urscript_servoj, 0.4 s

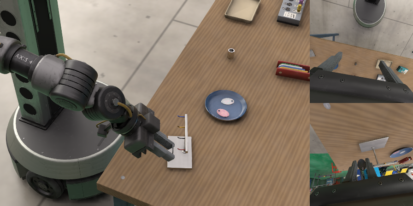R joints 42 60 -46 75 -44 -3 62, 636 -494 75, 62 28 -73, -40 92 0, 24. L joints 132 -13 -130 100 -34 33 -155, 456 -34 268, 0 0 -100, 0 100 0, 110. Torso joints 834. Camera 902 -1183 1013, -28 63 -73, 91 42 2
servoj([0.7329, 1.0453, -0.8082, 1.3062, -0.7607, -0.0561, 1.0874]) # right
rq_move(198) # right
servoj([2.3068, -0.2216, -2.2769, 1.7518, -0.5894, 0.5681, -2.7137]) # left
rq_move(0) # left
set_torso([0.834])

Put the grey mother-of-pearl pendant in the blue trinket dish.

servoj([0.8004, 1.0696, -0.8297, 1.5222, -0.8785, -0.2409, 1.1091]) # right
rq_move(205) # right
servoj([2.3041, -0.2199, -2.2805, 1.7486, -0.5883, 0.5694, -2.7181]) # left
